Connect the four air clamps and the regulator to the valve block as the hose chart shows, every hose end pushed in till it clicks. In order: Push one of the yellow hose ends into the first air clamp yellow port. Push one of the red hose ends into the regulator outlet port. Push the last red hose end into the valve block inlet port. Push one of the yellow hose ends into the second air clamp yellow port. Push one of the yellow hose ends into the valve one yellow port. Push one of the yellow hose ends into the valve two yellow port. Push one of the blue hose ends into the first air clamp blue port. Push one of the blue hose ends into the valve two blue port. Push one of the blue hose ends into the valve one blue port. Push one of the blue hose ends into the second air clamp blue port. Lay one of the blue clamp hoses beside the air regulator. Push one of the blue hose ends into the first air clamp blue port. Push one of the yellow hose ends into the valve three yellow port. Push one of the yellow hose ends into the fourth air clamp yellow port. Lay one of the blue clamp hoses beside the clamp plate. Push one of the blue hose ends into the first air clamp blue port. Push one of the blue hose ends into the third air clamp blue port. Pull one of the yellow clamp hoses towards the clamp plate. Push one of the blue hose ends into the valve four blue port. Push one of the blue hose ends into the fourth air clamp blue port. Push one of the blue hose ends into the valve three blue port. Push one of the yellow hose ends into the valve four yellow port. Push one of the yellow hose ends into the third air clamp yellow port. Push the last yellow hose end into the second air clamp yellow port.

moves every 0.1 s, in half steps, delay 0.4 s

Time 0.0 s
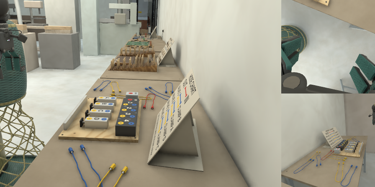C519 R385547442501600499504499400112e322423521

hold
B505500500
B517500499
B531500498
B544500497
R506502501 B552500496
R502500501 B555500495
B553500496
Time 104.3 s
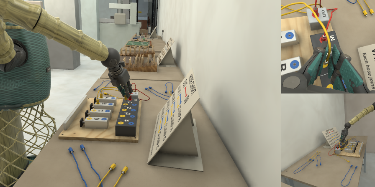C519 R487587520530582549585500448012e381485433

R499516502499500502500
R501520503496500502500
R502524504495500504500
R501526503495500504500
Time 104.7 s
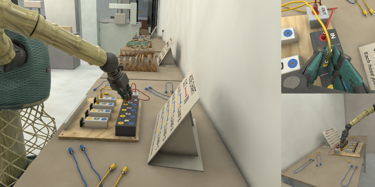C519 R487591519531580551585500448012e380490429

R498524499503500499500
R496516495513500494500
R496510495
R498504499502500501500
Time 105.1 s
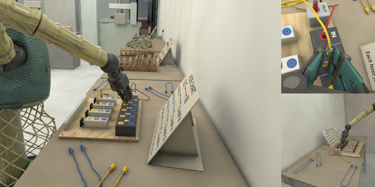C519 R487593519530582549586500448012e382488431

R501500503495500504500
R500496504493500503500
R501494503
hold
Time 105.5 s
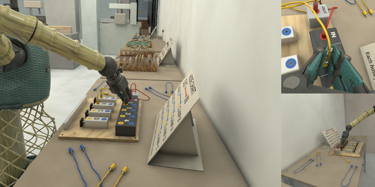C519 R487593518533578554586500448012e380494427

hold
R499494502500500500513
hold
hold
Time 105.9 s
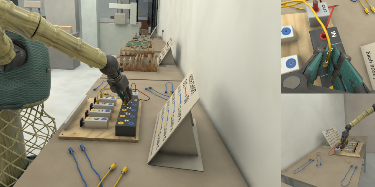C519 R487593519531580552585500448012e381491429

hold
R498496496498500499505
R492486490
R485468482499502502500e467500485
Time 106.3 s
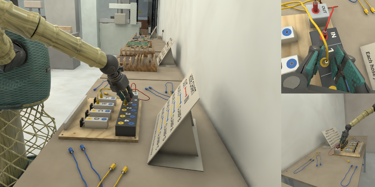C519 R487592519531580552585500448025e381490429

R479446473498506503500
R482426484492512505500e455452508
R496414526485526509500e491410553
R511414566479538515500e526386591
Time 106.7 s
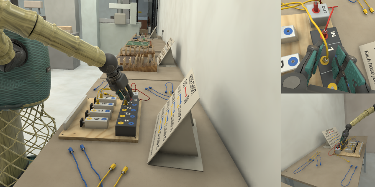C519 R486590517531580551585500448030e379490429

R518424593478546521500e549388615
R515436605479550522500e559408618
R509454611482554522500e568434612
R501472613485558524500e581458606
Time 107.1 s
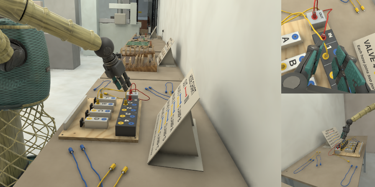C519 R484572519534586538574501433030e374473437

R490492611490562524500e588482594
R478500620493564524500e582486597
R460500623496564521500e555468613
R441500616500564519500e525450623
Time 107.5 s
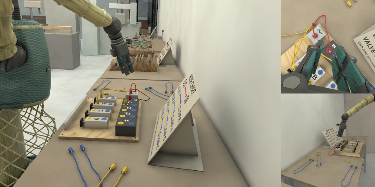C519 R486562541529594516547500412030e384460456

R429506604502562515500e506450616
R425516592503558511500e497456604
R432538576504548509500
R445560555503534507500
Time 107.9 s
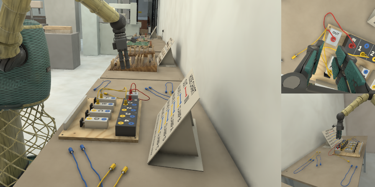C519 R480562566516599500502500400030e400454480

R459578536502522504500e521500562
R469584523503514502524e527508552
R477584519503510499500e530512551
R477584519503510499500
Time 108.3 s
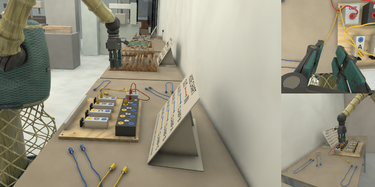C519 R465567585507600497463499407030e401444504

R477582519502510501500
R478578517500508500500
R483564513500506500500e523516554
R487542511500504500500e518514532
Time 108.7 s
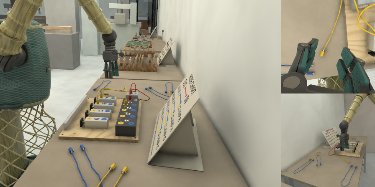C519 R458588591506600497452500412054e408446521

R491522504e510506518
R496508500
hold
R502500501
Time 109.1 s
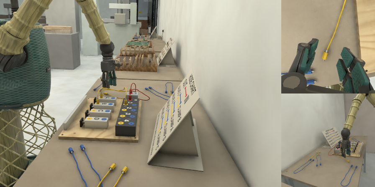C519 R455601594505600496448500414054e412448531

hold
R500500500
R500502500500502500476
R500512500
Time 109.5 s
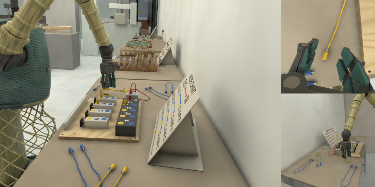C519 R454603594505600496448500415054e414449534

R501524498
R501534498
R501540498
R500534500
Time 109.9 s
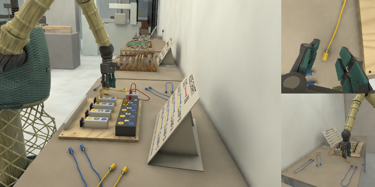C519 R454604594505600497447500415030e414450535

R500524500
R500516500e509510505
R500512500e507508500
Re504504500
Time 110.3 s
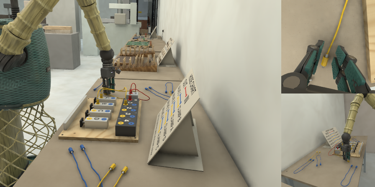C519 R454611593505600496447500415030e417452539

hold
hold
R500502500500500500477
hold
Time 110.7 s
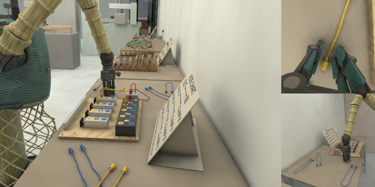C519 R455614593505600497447500415030e419454541

hold
hold
hold
hold
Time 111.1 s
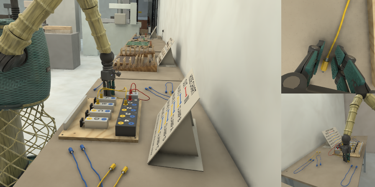C519 R455614593505600497447500415014e419455540

R500486500500498500500
R500472500500492500500
R507462500499472497500
R515462498499450495500
R519464495499438495500e502502436
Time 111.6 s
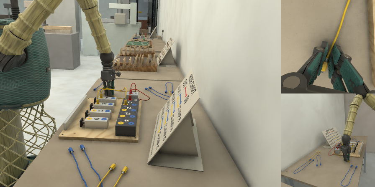C519 R455614593505600497447500415013e419455541

R518470497500434493500e505508430
R516478496499434490500e502506443
R513482498501434487500e496504453
R510486499502434485500e493502454
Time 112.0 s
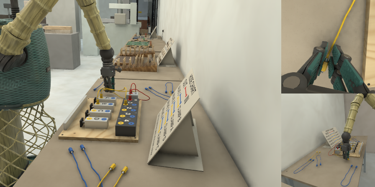C519 R457606593508600498471500404013e417452529

R508488498505434484500e495504447
R507490497509436482500e497508440
R505492496510436483500e500516427
R503496495512436484500e503530411
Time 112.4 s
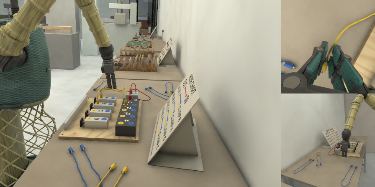C519 R460602592516599504521501402013e417454518

R506498494517438484500
R505500491517440487500
R506498490518442490500e515592361
R506500490519444493500e518622352
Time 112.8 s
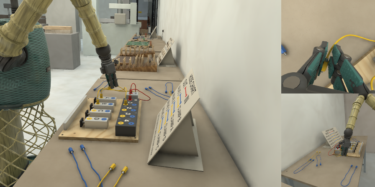C519 R461600592523596517560500420013e417455507

R507506488518448494500e517638358
R511512486516452496500
R521528480515456498500
R527540472514464499500
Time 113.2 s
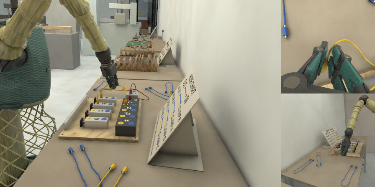C519 R462599590518590540591500459013e420476475

R522538460510480499500
R513524456
R502506459e476522467
R499492464e472506469
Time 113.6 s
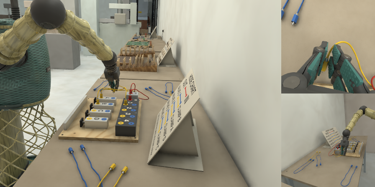C519 R465602587506585553599500489013e422499457

R499484467497500501500e476500478
R502484466e478496482
R501488475e484496488
R499488486496500500500e490492494
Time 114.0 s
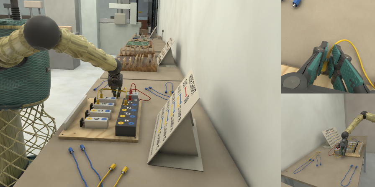C519 R468608578501582557600500498013e419512446

R499478495e490486496
R501460491496504500500e484480495
R506428478498510499500
R511400467498516499500
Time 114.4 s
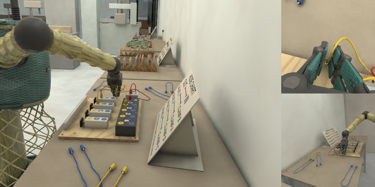C519 R468605572501582558600500498013e414513441

R514384454499522502500
R517384442499528502500e427466462
R523392425500532500500e421480456
R528410409500534500500e419490455
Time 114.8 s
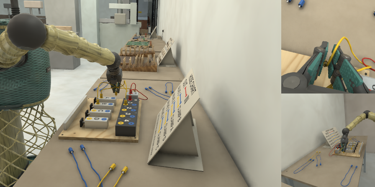C519 R469593568504583556600500493012e406507437

R532434393500534500500e420506454
R535458381497536501500e425522454
R538480373497536501500
R538498373498536499500
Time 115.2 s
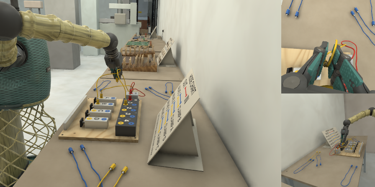C519 R472572556514583555597500475012e393502430

R536512379500534500500
R531528395499530502500
R523548420497522501500e473540479
R515562448497516501500
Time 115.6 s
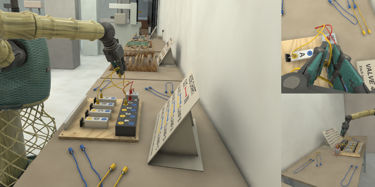C519 R480562531527583549587500451012e377506420

R509566470498512499500
R507560481498508499500
R504558486498506499500
R503552488500506500500
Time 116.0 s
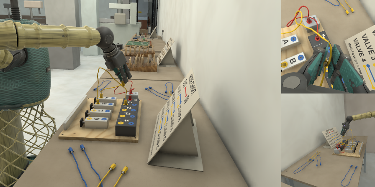C519 R486567509537583543575501434012e368515414

R502538492
R500522496500502500500
hold
R500502500
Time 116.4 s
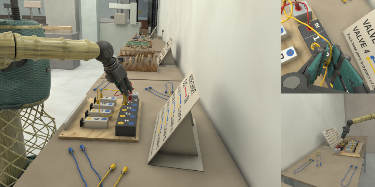C519 R488581504540583539571500429012e367519412

hold
hold
hold
R501506503490500508500
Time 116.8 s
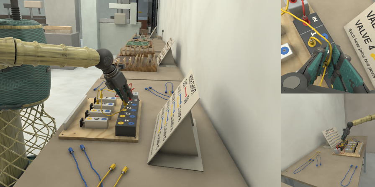C519 R488586502540583539569500428012e367521412

R501514505482500517500
R503518507481500519500e547460526
R501518505487500513500
R499516502493500507500
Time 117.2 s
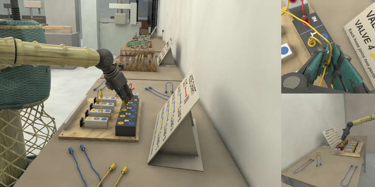C519 R488587502540583538569500428012e367521412

R498516499
R502518501496500502500
R501520503495500504500
R501524503495500504500
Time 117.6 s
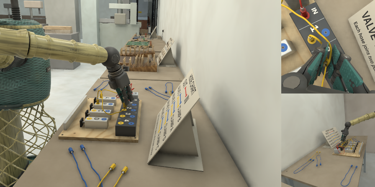C519 R488590503530591529569500428012e375514417

R501526503
R498524499508502495500
R496518495513500489500
R496512495509500494500
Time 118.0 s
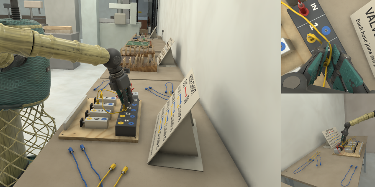C519 R489593503528593526569499428012e378512419

R500506500501500503500
R502502504496500507500
R502498504
hold
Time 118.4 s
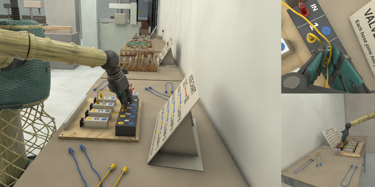C519 R488593503532590530569499428012e376514417

hold
hold
R500498500
R500496500
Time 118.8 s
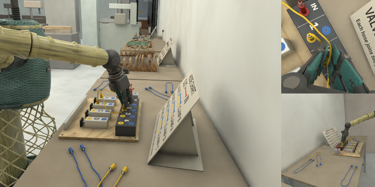C519 R488593503529591528569500428012e377513418

hold
hold
R499486502
R501474503
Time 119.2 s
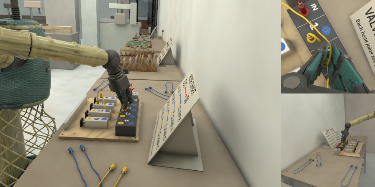C519 R488593503529591529569500428012e376513418

R504470505496500502500
R506476509495500504500
R506486509
R502494504499500502500
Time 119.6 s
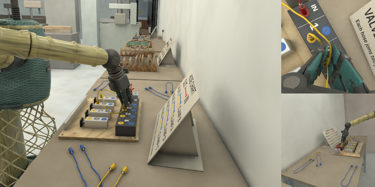C519 R488592503529591529569500428012e376513417

hold
hold
hold
R497506498501500498500
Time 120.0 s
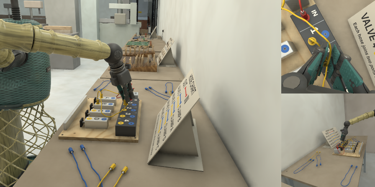C519 R489587504527592527569500428012e378509420

R493514496
R493516496502500497500e492520490
R497514498e494518491
R494510494
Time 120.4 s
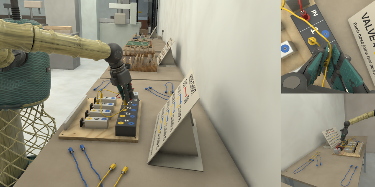C519 R489588504528592527569500428012e378509419

R493504493
R500500488
R510500487
R517500499
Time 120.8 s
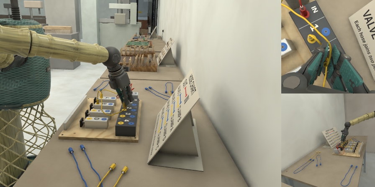C519 R488591503529592528569500428012e376512418

R519500514
R509498524
R496498526
R483498520
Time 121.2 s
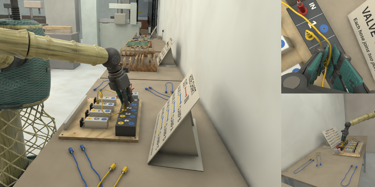C519 R489591500529592528569500428012e375513417

R478498510
R478498498
R480500487
R491500480
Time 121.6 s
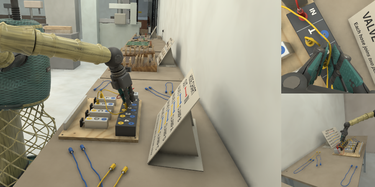C519 R490591505529592528569500428012e379511419

R502500478
R513500489
R518500502
R512498512e515496507
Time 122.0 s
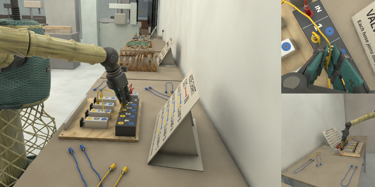C519 R486591503529591528569500428012e375512417

R502496513
hold
R498500503
R499506502
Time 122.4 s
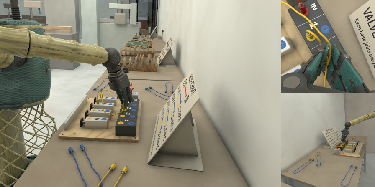C519 R489591502529592528569500428012e376512418

R501512503499500502500
R502516504494500506500
R504522505491502511500
R504526505491502511500
